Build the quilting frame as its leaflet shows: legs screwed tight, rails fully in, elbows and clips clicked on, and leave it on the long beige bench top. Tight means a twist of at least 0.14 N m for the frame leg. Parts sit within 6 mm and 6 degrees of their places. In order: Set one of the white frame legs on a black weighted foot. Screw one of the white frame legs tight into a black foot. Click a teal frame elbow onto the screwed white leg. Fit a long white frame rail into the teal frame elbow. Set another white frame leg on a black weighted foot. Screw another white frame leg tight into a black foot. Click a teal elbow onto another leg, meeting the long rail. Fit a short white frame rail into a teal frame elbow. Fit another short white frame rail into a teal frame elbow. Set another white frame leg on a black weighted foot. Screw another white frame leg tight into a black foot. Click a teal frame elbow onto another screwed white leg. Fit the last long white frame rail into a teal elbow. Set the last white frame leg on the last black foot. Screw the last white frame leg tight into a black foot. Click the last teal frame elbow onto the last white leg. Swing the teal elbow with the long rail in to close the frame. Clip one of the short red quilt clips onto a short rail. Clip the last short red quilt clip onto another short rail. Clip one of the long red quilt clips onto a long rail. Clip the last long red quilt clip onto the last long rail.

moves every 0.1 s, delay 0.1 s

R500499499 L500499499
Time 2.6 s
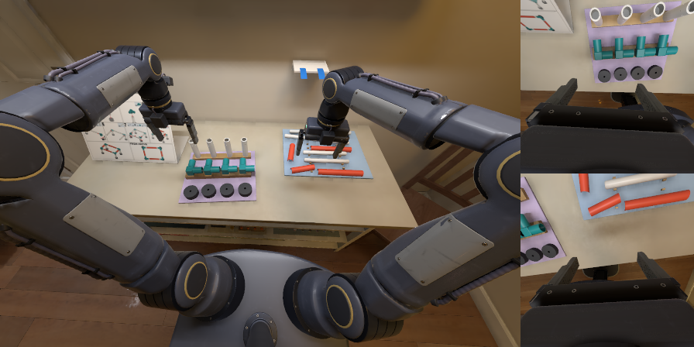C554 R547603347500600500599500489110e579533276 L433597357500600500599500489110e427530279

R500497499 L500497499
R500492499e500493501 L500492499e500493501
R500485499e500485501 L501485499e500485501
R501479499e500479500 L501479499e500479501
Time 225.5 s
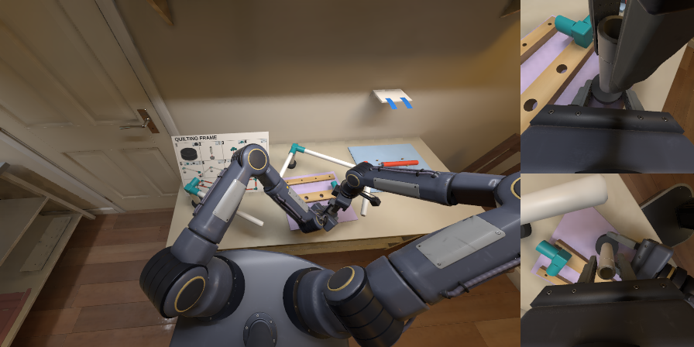C554 R581666329500600500448500414038e612556278 L582683329563565542555500417054e493594331

R499499499500451500500
R499499499500449500500e510511497
R499499499500449500500
R499500499500448500500e510511498
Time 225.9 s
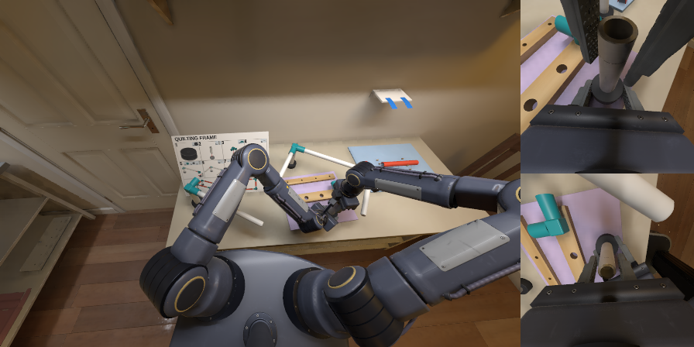C554 R581665329500600500518500402038e615560277 L582683329563565542555500417054e492594331

R499499499500449500500
R499499499500448500500e508512499
R499499499500448500500
R499500499499449500500e508512499
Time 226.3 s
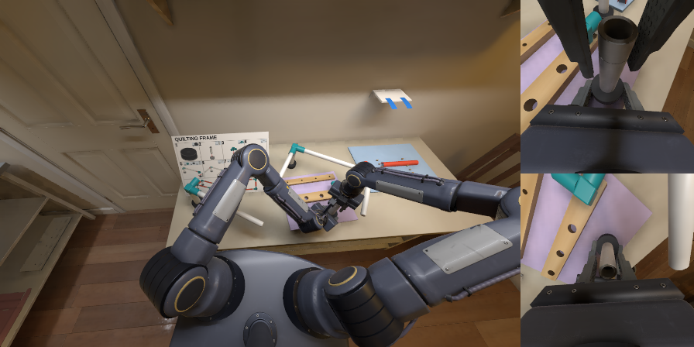C554 R581666329500600500581500442038e619564275 L582683329563565542555500417054e492594331

R499500499499449499500
R499499499500449500500e507512499
R499499499500447500500
R500499499500447500500e507512498
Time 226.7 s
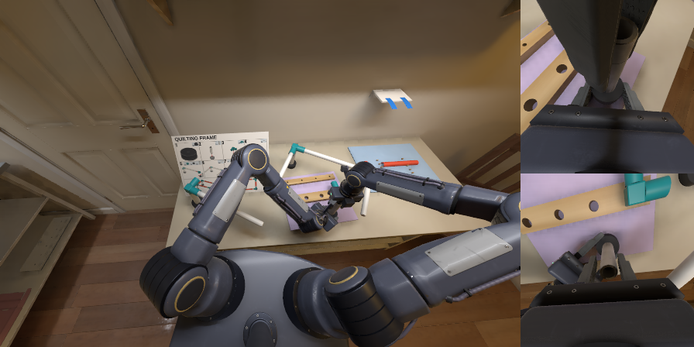C554 R581666329500600500599500514038e622568275 L582683329563565542555500417054e492594331

R498499500500449500500
R499499499500450500500e506512499
R499499499500449500500
R499500499499448500500e505511500
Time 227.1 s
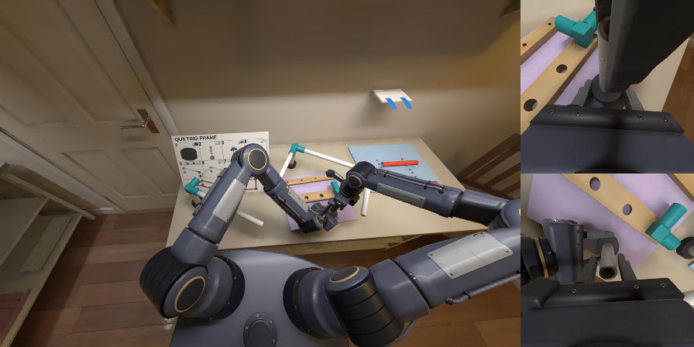C554 R581666329500600500562500579038e625573274 L582683329563565542555500417054e492594331

R499500500500448500500
R499499499500449500500e505511499
R499499499500449500500
R499499499500448500480e504511500
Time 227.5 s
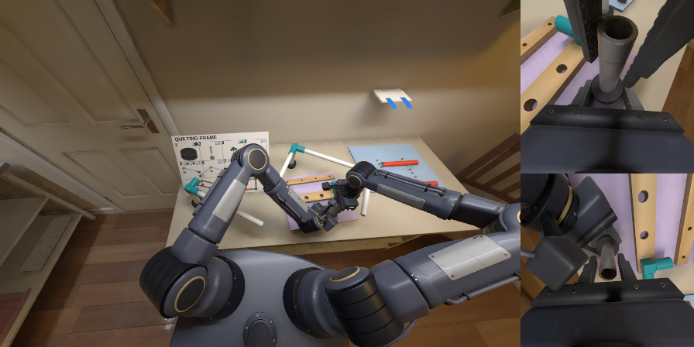C554 R581666329500600500489500599038e627577273 L582683329563565542555500417054e492594331

R499499499500448500500
R499499499500451500500e504510499
R499499499500470500500
R499500500500492500500
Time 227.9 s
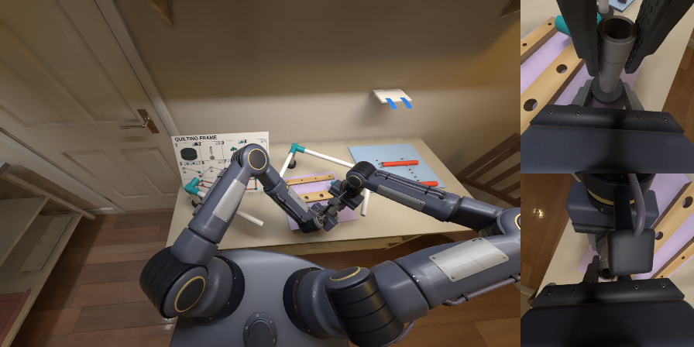C554 R581666329500600500426500568027e628581273 L582683330564565542555500417054e492594331

R499500500500520499500
R499500500500541499500e497494503
R499500499500550500500
R499500499501552500500e497492500
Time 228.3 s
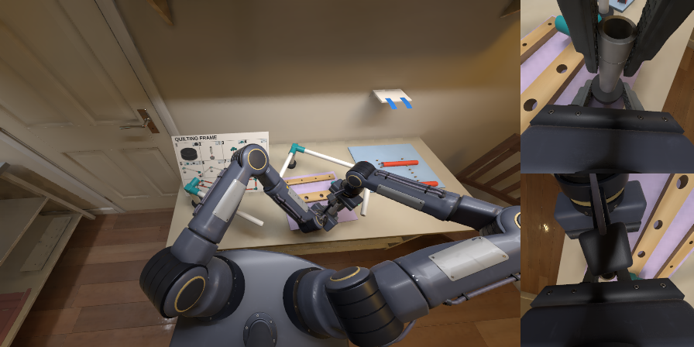C554 R581666329500600500455501589026e628580273 L582683330564564542555500417054e492594331

R499500499500552499500
R499500499500551499500e496493503
R499500499500551499500
R500500498500551499500
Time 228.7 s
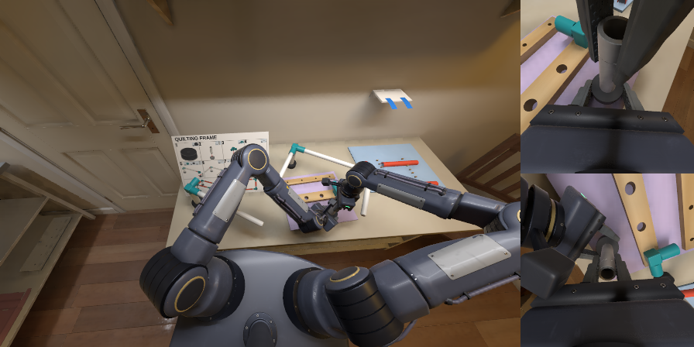C554 R581666329500600500530500595026e626576273 L582683329564564543555500417054e492594331

R499500498500552500500e495491502
R499500498500552499500
R499500498500551499500e495493503
R499500498500552500500
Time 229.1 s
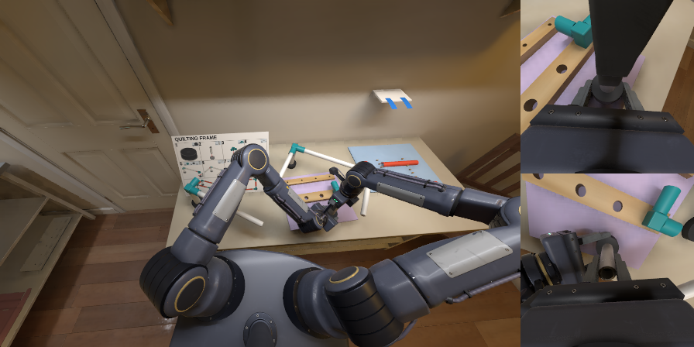C554 R581666329501600500588499547026e624571274 L582683329564564542555500417054e492594331

R499500498500551500500
R499500498499551500500e494492504
R498500498499552500500
R498500497500552500500e494493504
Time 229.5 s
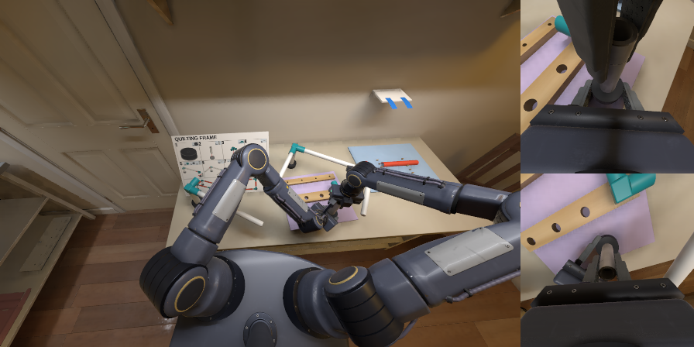C554 R581665329500600500596500473026e621567275 L582683329564564542555500417054e492594331

R498500497500551499500
R498500498500552500500
R498501498499552500500e493493505
R498501498499552500500
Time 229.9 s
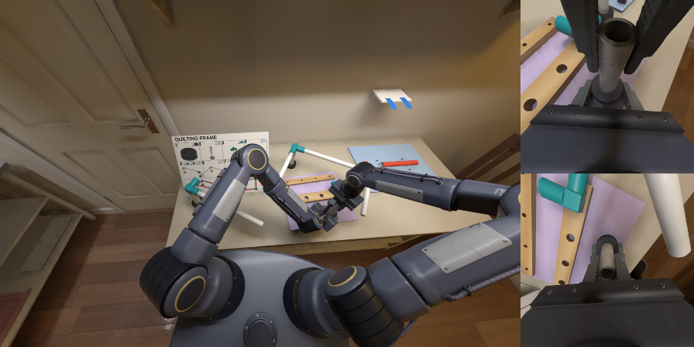C554 R581666329501600501551500414026e618562276 L582683329564564542555500417054e492594332

R498500498500552500500e493494504
R497500498500552500515
R497500499500551500512
R497500499500547500500e492494505
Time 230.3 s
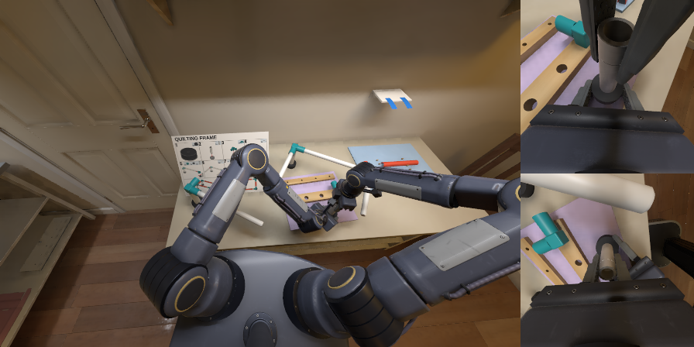C554 R581666329501600500477501403026e614559277 L582683330564564542555500417054e492594332

R497500499500531500500
hold
hold
R500499499500500500500
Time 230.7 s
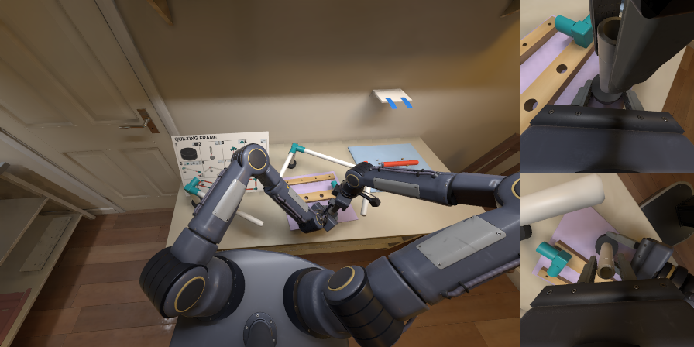C554 R581666329501600500443500418038e612556278 L582683329563565542555500417054e492594331

hold
hold
hold
R499500499500479500500
R499500499499457500500e508509500
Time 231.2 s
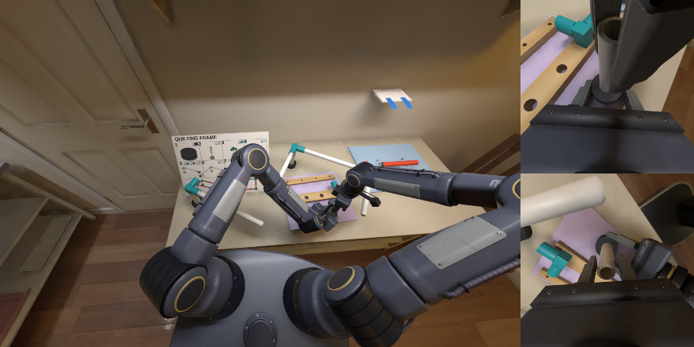C554 R581666329500600500443500418038e612556278 L582683329563565542555500417054e492594331

R498499499499448500500
R499499500500449500500e510511498
R499499499500448500500
R499499499500449500500e509511498
